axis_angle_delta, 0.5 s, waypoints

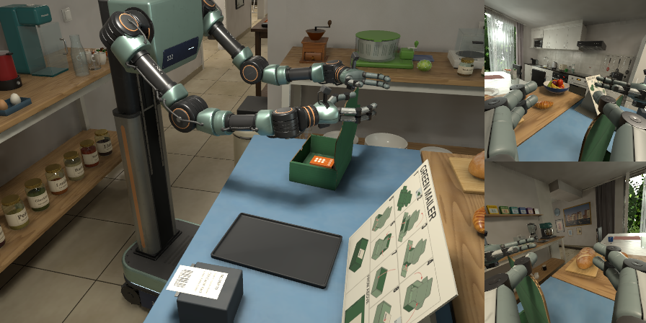R 789 -99 298, 71 70 10, 70 -71 -9, 86, tips 0 -52 145, 12 51 147, -12 51 147. L 790 82 298, 72 -69 10, -70 -71 9, 85, tips 0 52 146, 12 -50 147, -12 -51 147. Base. Camera 979 -1250 734, -39 78 -48, 90 43 -3

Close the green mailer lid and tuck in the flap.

right position: -2.7 0.0 -2.1; rotation: -0.52 0.69 -0.50 0.1; gripper: 8.6; thumb: 0.0 0.0 0.0; index: 0.0 0.0 0.0
left position: -2.7 0.0 -2.1; gripper: 8.6; thumb: 0.0 0.0 0.0; index: 0.0 0.0 0.0; middle: 0.0 -0.1 0.1
